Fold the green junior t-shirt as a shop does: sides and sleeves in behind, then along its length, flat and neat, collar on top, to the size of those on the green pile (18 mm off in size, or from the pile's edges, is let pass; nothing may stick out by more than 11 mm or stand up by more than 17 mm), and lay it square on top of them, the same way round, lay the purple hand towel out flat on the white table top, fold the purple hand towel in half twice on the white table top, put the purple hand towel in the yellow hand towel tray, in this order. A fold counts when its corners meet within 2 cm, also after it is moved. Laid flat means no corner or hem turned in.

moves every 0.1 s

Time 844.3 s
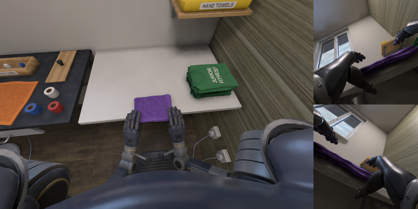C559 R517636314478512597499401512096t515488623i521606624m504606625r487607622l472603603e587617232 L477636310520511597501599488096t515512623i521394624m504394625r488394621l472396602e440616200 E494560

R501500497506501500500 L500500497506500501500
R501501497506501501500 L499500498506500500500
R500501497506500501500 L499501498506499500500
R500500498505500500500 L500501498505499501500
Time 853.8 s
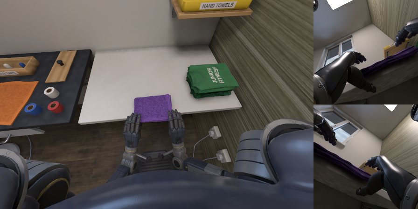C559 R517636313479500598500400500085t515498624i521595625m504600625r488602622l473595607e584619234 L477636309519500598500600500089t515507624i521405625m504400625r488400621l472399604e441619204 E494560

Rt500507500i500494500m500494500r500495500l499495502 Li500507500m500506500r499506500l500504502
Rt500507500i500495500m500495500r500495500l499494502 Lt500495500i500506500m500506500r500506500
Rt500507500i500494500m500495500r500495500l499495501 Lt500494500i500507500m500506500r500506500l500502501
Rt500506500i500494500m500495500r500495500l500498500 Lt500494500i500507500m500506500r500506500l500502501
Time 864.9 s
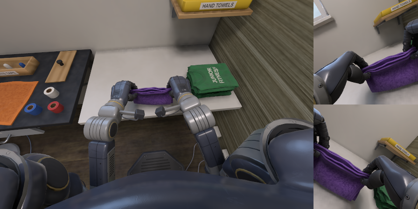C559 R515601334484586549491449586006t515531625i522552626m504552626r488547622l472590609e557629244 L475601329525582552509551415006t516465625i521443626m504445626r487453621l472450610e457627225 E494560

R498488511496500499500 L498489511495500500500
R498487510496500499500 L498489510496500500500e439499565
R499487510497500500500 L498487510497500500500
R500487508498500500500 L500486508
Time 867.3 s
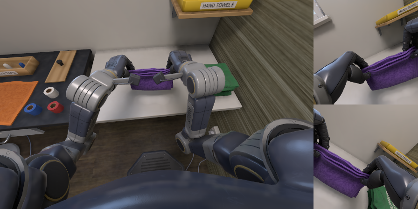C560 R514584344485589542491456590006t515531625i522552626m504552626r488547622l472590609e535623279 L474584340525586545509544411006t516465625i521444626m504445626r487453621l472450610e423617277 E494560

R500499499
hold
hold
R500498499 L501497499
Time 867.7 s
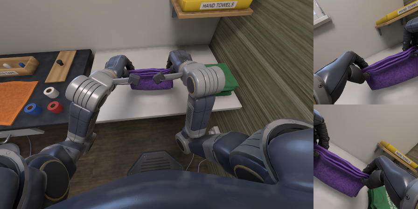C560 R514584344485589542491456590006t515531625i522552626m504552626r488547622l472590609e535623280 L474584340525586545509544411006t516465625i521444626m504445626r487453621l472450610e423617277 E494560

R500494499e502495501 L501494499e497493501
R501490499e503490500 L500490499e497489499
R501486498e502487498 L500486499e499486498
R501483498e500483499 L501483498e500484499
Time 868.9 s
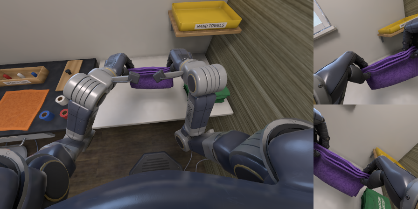C560 R514582344485589542491456590006t515531625i522552626m504552626r488547622l472590609e534622282 L474582340525586545509544411006t516465625i521444626m504445626r487453621l472450610e422615280 E494560

R500480499e500480500 L500480499e500481499
R501479499e500480500 L500479498e500480500
R501480499e500480499 L500480498e500480499
R501480498e501481499 L501480499e500481498
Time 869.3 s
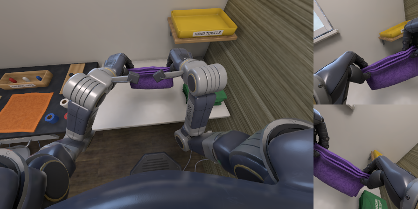C560 R514582344485589542491456590006t515531625i522552626m504552626r488547622l472590609e534622282 L474582339525586545509544411006t516465625i521444626m504445626r487453621l472450610e422615280 E494560

R500479498e500480500 L501479499e500480500
R500479499e500480500 L500479499e500480500
R500479499e500479501 L500478499e499479501
R501479499e500480500 L500479499e500480500
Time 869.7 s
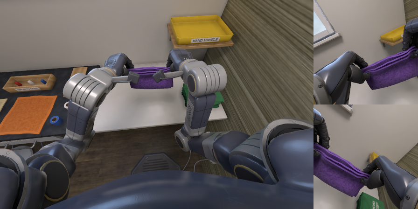C560 R514582344485589542491456590006t515531625i522552626m504552626r488547622l472590609e534622282 L474582339525586545509544411006t516465625i521444626m504445626r487453621l472450610e422615280 E494560

R501478499e500479501 L501479499e500479500
R500480499e501480499 L501480498e500480499
R500479499e500480500 L500479498e500480500
R501480498e500480499 L500480499e500481499
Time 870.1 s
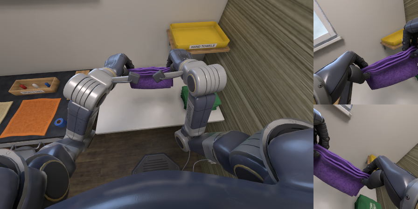C560 R514582344485589542491456590006t515531625i522552626m504552626r488547622l472590609e534622282 L474582339525586545509544411006t516465625i521444626m504445626r487453621l472450610e422615279 E494560

R501480498e501480500 L501479499e500480499
R500480499e501480500 L500479499e500480499
R500478499e499479501 L500478499e499479501
R501479499e499479500 L501479499e499480500
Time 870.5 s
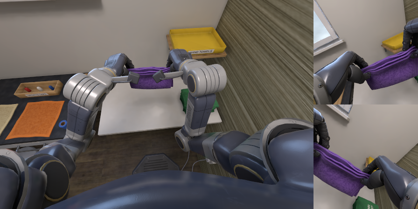C560 R514582344485589542491456590006t515531625i522552626m504552626r488547622l472590609e534622282 L474582340525586545509544411006t516465625i521444626m504445626r487453621l472450610e422615279 E494560

R501479499e500480500 L501480498e500480499
R500479499e500479501 L500479498e500480500
R500479498e500480501 L500479499e500480500
R501480498e500480500 L501479499e500480500
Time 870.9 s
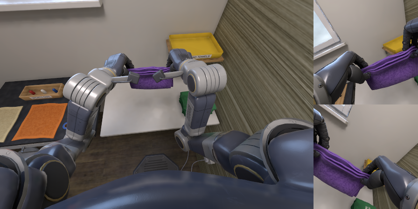C560 R514582344485589542491456590006t515531625i522552626m504552626r488547622l472590609e534622282 L474582339525586545509544411006t516465625i521444626m504445626r487453621l472450610e422615279 E494560

R501480499e501480499 L501480499e500480499
R500482499e503482496 L500482498e500482495
R500486499e504485493 L500486498e501486492
R501490498e503489496 L501490498e501490495
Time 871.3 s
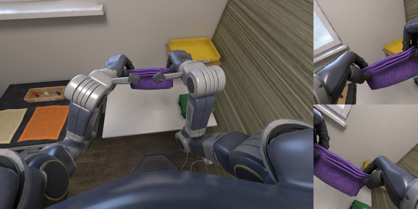C560 R514584344485589542491456590006t515531625i522552626m504552626r488547622l472590609e535623280 L474584339525586545509544411006t516465625i521444626m504445626r487453621l472450610e422616277 E494560

R501494498e501494499 L501494499e500495499
Le499498501
hold
hold
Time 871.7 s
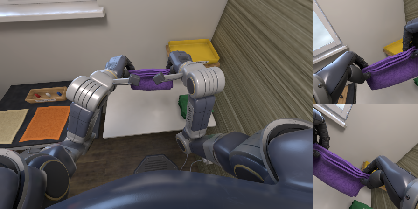C559 R514584344485589542491456590006t515531625i522552626m504552626r488547622l472590609e535623279 L474584340525586545509544411006t516465625i521444626m504445626r487453621l472450610e422616277 E494560

hold
hold
hold
hold
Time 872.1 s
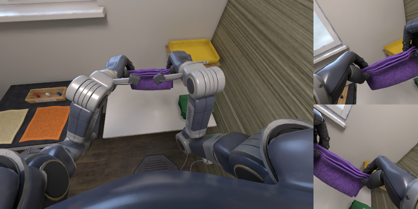C559 R514584344485589542491456590006t515531625i522552626m504552626r488547622l472590609e535623279 L474584339525586545509544411006t516465625i521444626m504445626r487453621l472450610e422616277 E494560

B504500498
B512500494
B523499489
B533499485
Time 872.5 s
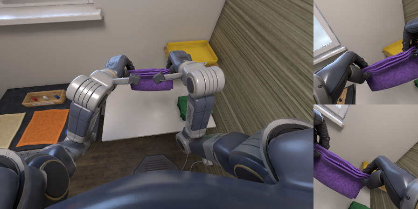C559 R514583345485589542491456589006t515531625i522552626m504552626r488547622l472590609e535623280 L474583340525585546509545411006t516465625i521443626m504445626r487453621l472450610e422616277 E494560

B541499481
B547499478
B550498476
B550498477
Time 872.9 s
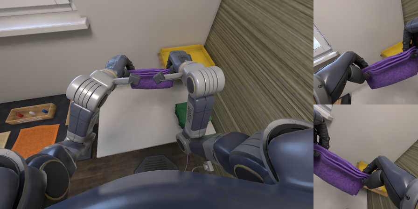C560 R514584344485590542491457590006t515531625i522552626m504552626r488547622l472590609e536623276 L474584340525586545509544411006t516465625i521443626m504445626r487453621l472450610e422616273 E494560

B547498478
B542498480
B534499483
B525499488
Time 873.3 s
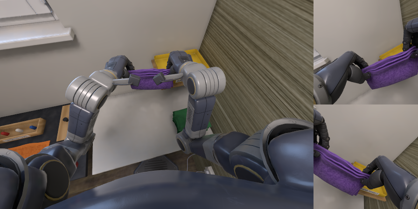C560 R514584343484590542491457590006t515531625i522552626m504552626r488547622l472590609e535623276 L474584339525586545509544411006t516465625i521443626m504446626r487453621l472450610e422616274 E494560

L500498495 B515500493
hold
hold
hold
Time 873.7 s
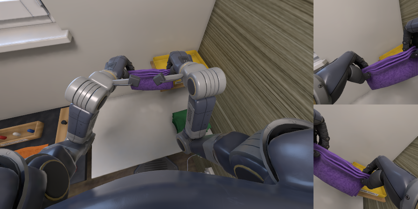C560 R514584343485589542490456589006t515531625i522552626m504552626r488547622l472590609e535623279 L474584339525586545509544411006t516465625i521443626m504446626r488453621l472450610e422616277 E494560

hold
hold
hold
hold
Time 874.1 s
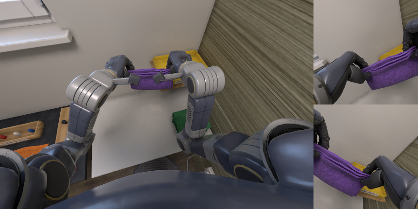C560 R514584344485590542491457590006t515531625i522552626m504552626r488547622l472590609e535623279 L474584340525586545509544411006t516465625i521443626m504446626r488453621l472450610e422616277 E494560

hold
hold
hold
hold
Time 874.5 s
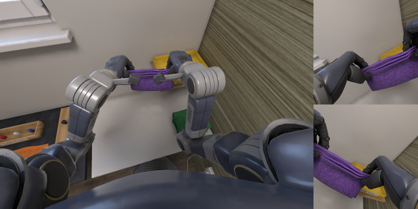C559 R514584344485589542491456589006t515531625i522552626m504552626r488547622l472590609e535623280 L474584339525586545509544411006t516465625i521443626m504446626r488453621l472450610e422616277 E494560

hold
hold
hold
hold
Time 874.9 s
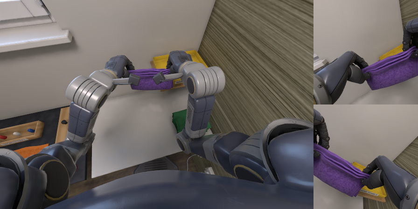C560 R514584344485590542491457590006t515531625i522552626m504552626r488547622l472590609e535623279 L474584339525586545509544411006t516465625i521443626m504446626r488453621l472450610e422616277 E494560

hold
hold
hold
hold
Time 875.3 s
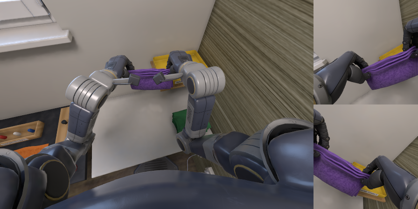C559 R514584344485589542491456590006t515531625i522552626m504552626r488547622l472590609e535623280 L474584339525586545509544411006t516465625i521443626m504446626r488453621l472450610e422616277 E494560

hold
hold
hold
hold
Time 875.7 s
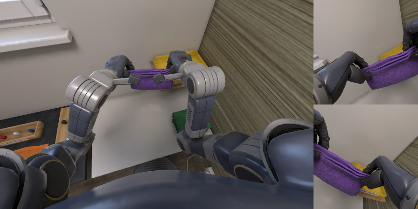C560 R514584344485589542491456590006t515531625i522552626m504552626r488547622l472590609e535623279 L474584339525586545509544411006t516465625i521443626m504446626r488453621l472450610e422616277 E494560

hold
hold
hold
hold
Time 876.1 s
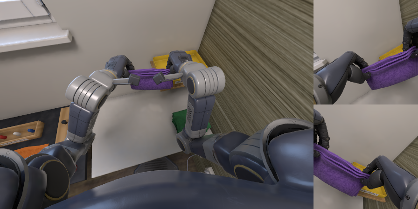C560 R514584344485589542491456590006t515531625i522552626m504552626r488547622l472590609e535623279 L474584339525586545509544411006t516465625i521443626m504446626r488453621l472450610e422616277 E494560

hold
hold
R504499502 L503499502
R507499506501499500500 L507499505500499500500
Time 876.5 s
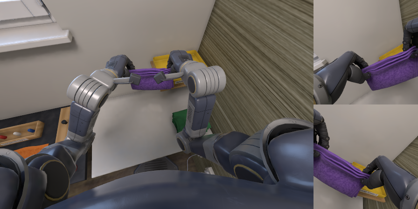C559 R515584345485589542490456589006t515531625i522552626m504552626r488547622l472590609e536623280 L475584340525586545510544411006t516465625i521443626m504446626r488453621l472450610e422616278 E494560

R508499508 L509499507
R510499509 L510499508500499500500
R511499510 L510498510
R510499511500499500500 L510498510
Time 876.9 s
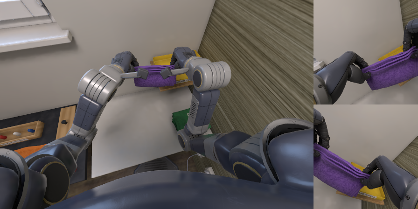C560 R519584350484589542490456589006t515531625i522552626m504552626r488547622l472590609e536623281 L479583345524586545511544411006t516465625i521443626m504446626r488453621l472450610e424614282 E494560

R511499512 L511499511501499500500
R512498513 L512499512
R513498514501499500500 L513498513
R513499516 L513498514501499500500
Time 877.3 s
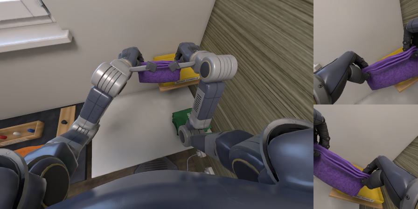C560 R524583356483589543488455589006t515531625i522552626m504552626r488547622l472590609e538621285 L484583351523585546512545411006t516465625i521443626m504446626r488453621l472450610e426611287 E494560

R514499517501499500500 L514499515
R514499518 L514499516501499500500
R514499519501499500500 L514499517
R514499519 L514499518501499500500e506490513
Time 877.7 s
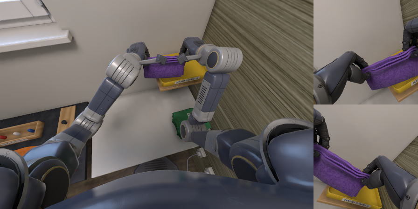C560 R530583365483588543487454588006t515531625i522552626m504552626r488547622l472590609e539620288 L490583359523585547513545412006t516465625i521443626m504446626r488453621l472450610e430608292 E494560

R514499520501499500500 L514499519501498500500e506489513
R514499521 L514499519
R514499521501499500500 L514499519501499500500
R514499522501498500500 L514499520501498500500
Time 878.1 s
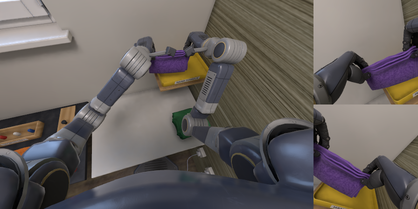C560 R536583375482588544485454587006t515531625i522552626m504552626r488547622l472590609e541617293 L497583368521585548515546413006t516465625i521443626m504446626r488453621l472450610e433604297 E494560

R513499523 L514499520
R513500523502499500500 L513499521502499500500
R513500523502498500500 L512500522502498500500
R513500524 L513501521501498500500
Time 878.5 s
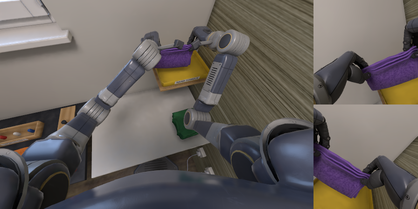C560 R542583386480587544483452586006t515531625i522552626m504552626r488547622l472590609e544614298 L503583379520584550517547414006t516465625i521443626m504445626r488453621l472450610e438600301 E494560

R512501525501499500500 L513501521502498500500
R512502525502498500500 L512501522502498500500
R511502524502498500500 L511502522e509488509
R510502523502499500500 L510502521502499500500
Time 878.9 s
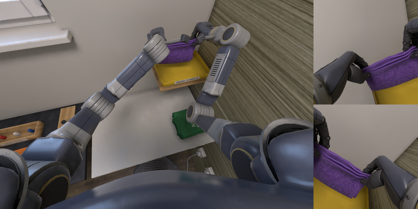C560 R547584398479587545481451585006t516531625i522552626m504552626r488547622l472590609e546610303 L508584389518583552519549415006t516465625i521443626m504445626r488453621l472450610e443595305 E494560

R508502522502499500500 L508503520502498500500
R507503521502499500500 L507503519502498500500
R505503520502499500500 L506503518502498500500
R504504519502499501500 L504503517
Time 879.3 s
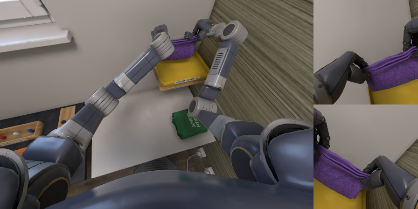C560 R550586408478585547479449583006t516531625i522552626m504552626r488547622l472590609e548606307 L512586398516582554521551417006t516465625i521443626m504445626r488453621l472450610e448591307 E494560

R503506518502499501500 L503506516502499500500
R502507518502499500500 L502508516503499500500
R501509517502499500500 L502510515503499500500
R501511514502499500500 L500511513502499501500
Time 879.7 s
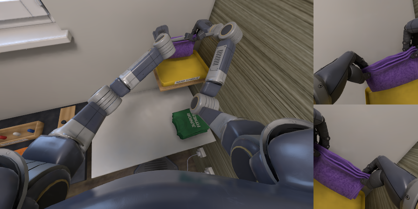C560 R552590417476584548478447582006t516531625i522552626m504552626r488547622l472590609e550603310 L513590406515581557522554418006t516465625i521443626m504445626r488453621l472450610e451589308 E494560

R500511510 L499511509
R499511506501500500500 L499511505501500500500
R498511503 L498512503
R497512501501500500500 L497512501
